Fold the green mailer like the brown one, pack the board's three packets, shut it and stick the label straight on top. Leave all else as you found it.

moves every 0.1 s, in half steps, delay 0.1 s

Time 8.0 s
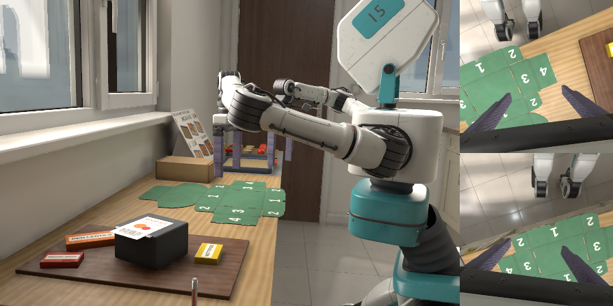C509 R548567601500600500440500420128e611510640 L502565543502600499464500407128e512512470

R465530572501556503500 L518542611500484496500
R465530572501554503460 L517544611500484496500
R468532569501554503460 L516552600500486496500
R466534562501554503460e492510499 L516564583501486496500
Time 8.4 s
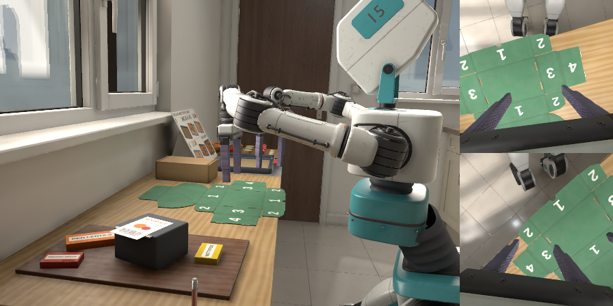C509 R540574617499600499412499452088e611514642 L506574567507600498475500403128e517517495

R470542546499556502460e490512498 L513574556501486496500
R473548526499554502460e488514498 L510576529501488498500
R479558499501552503460 L506560513
R487560478501548503500 L500538504502498501500
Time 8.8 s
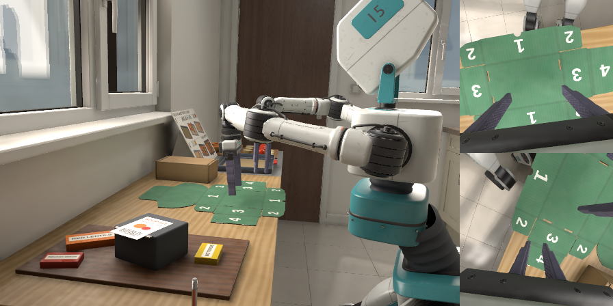C509 R533583627498600499400498492020e609517641 L509589579510599498485499401128e522525508

R492538480501528503500 L500528500
R498512493499510502500 L498522499
L501512498
hold
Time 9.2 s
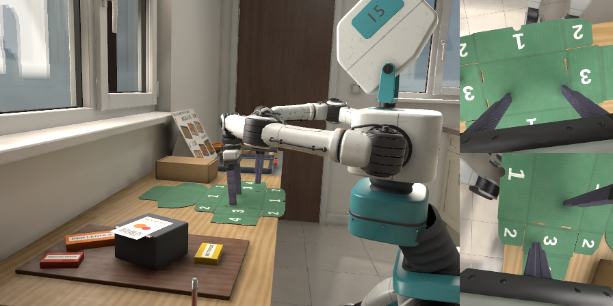C509 R532591624496600501401496515000e607520641 L509596580510599499486500401128e522528508

L500510500
hold
hold
R499516504
R498532506
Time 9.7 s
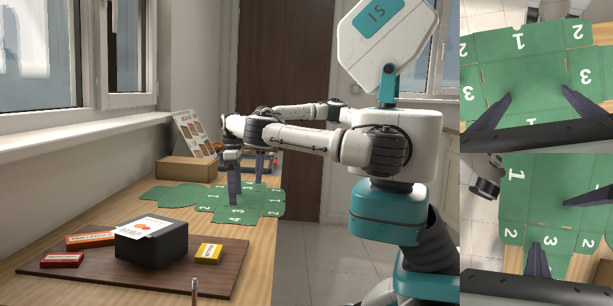C509 R532591624496600500401496514000e607520641 L509596580509600499486500401128e522528508

R499532504 L500508500
R498520499 L499506497
R504510489500504500500 L497506490501502498500
R509510476500508500500 L494506483501506498500
